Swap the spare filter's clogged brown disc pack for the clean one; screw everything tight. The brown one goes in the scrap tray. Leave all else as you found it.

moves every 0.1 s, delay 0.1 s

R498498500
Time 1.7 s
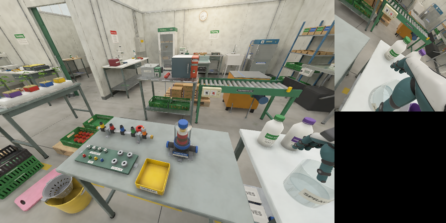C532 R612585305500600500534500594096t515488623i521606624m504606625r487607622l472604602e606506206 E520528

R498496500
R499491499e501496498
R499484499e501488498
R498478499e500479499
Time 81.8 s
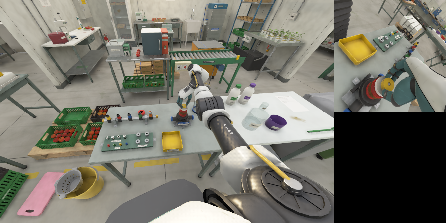C546 R529633394500600500408500462023t516527624i523566625m505565625r490543556l478542551e541578329 E478546

R500498498500509500500t500499500i500502500m500501500
R500498497501516500500t500496500i500503500m499503500
R500498497501523500500t500494500i500505500m500505500r500499501l500500501
R500499497500529501500t500494500i500505500m500506500r500498504l501498503
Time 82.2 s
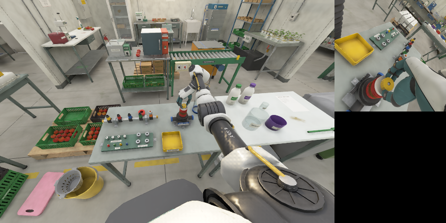C546 R529633394501600500404501473028t516525624i524569625m505568625r490543556l478542551e545586326 E478546

R499498498500533501500t500497500i500502500m501504500r500499503l501497504
R499498498500537500500r500498506l500499504
R498498498500544500500r500499504l500499503
R499498498500551500500r500500504
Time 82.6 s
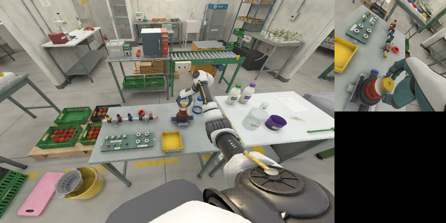C546 R529633394500600500402500518038t516520624i524573625m506573625r490542560l478539555e555601316 E478546

R498498498500555500500t499501500r500500502l501500502
R498498498501556500500r500500502
R498498499501557500500r500500502l500500502
R499498499500557500500
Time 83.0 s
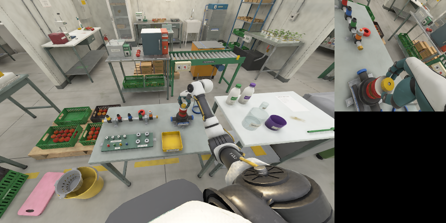C546 R529633394500600500440500580037t515521624i524572625m506573625r490541564l479539558e556614303 E478546

R499499499500557500500r500499501
R499499499500558500500l501500501
R499499499500560499500
R499498499499560499500
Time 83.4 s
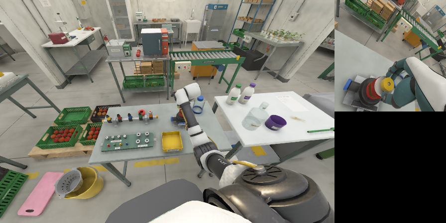C546 R529633394499600500516500599036t515521624i524572625m506573625r490540566l478539559e539620299 E478546

R498499499499560499500
R498498499499559499500
R498498499499557499500
R499497499499553499500
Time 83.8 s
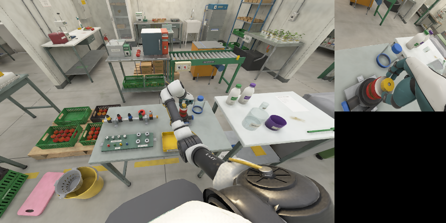C546 R529633394499600501584500554036t515521624i524572625m506573625r490540566l479539559e523612306 E478546

R500497498499539499500
R500497497500519499500
R500498497500505500500
hold
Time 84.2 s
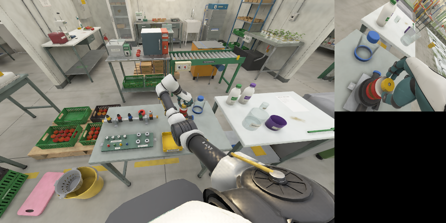C546 R530633394501600500600499502036t515521624i524572625m506573625r490540566l479539559e517599315 E478546

hold
R499498499500499500500t500504500i500496500m500495500
R499498499500498500500
R499498499500498500500t500504500i500496500
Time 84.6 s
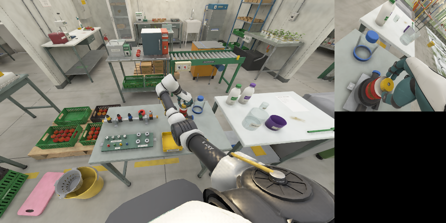C546 R529633394500600500600500502035t515522624i524572625m506572625r490540566l479539559e517599315 E478546

R499498499500498500500t500503500i500496500m500495500
R499498499500498500500t500498500i500496500
R500498498500497500500t500498500i500496500m501500500
R500498498500489500500t501505499i500499500m500498499
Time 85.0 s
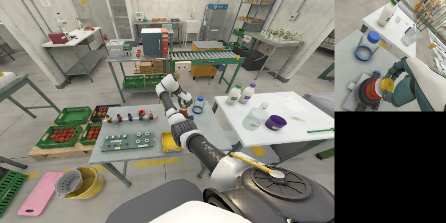C546 R529633394500600500600500505027t515524624i524567625m506567626r490540566l479539559e517600315 E478546

R499498499500479500500t501517496i499494498m500493497r500501498l500500498
R499499499500463500500t502521494i499492497m499490496r500500497
R499498498501450500500t501519495i499491497l501500497
R500498498501443501500r500500497
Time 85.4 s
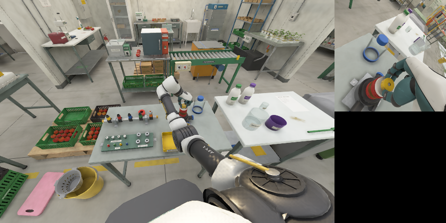C546 R529633394500600499594500534024t515526624i524566625m506566625r491540564l479539558e520607310 E478546

R500498499500441500500r500500497l501500498
R500498499500442500500t501520494i498489497m500489496l500500498
R499498499500442500500t501523493i498488497m500488496r499500497l500500498
R499498499500441500500t501526491i498487496m500487495l500500498
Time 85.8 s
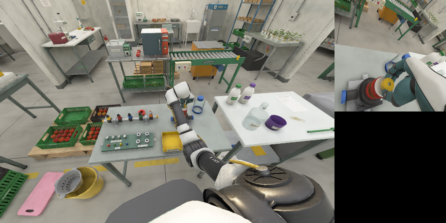C546 R529633394500600499541500591024t516527624i524566625m506566625r491540561l480539555e532618300 E478546

R499498498500442500500r500501497l500500498
R499498498500441501500l500501498
R500498498500441501500r500501498
R500498498499443501500
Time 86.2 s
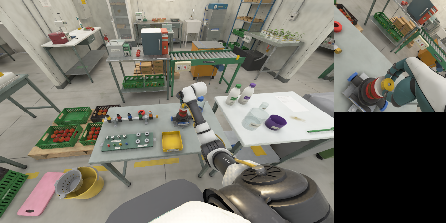C546 R529633394501600500460500592023t515527624i524565625m506565625r490541558l479540553e552617301 E478546

R500498499499444501500
R500498499499446501500r499501499l500501499
R500498499500449501500
R500498498500457501500
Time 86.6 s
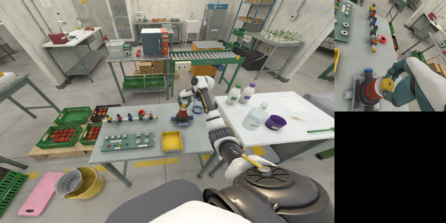C546 R529633394501600500407501537023t515527624i524565625m506565625r490541557l479541552e557605312 E478546

R500498498500468500500r500502499
R500498498499477500500
R500498498499481500500t501523493i498489497m500488496
R500498498500481500500t502526491i497487496m500487495
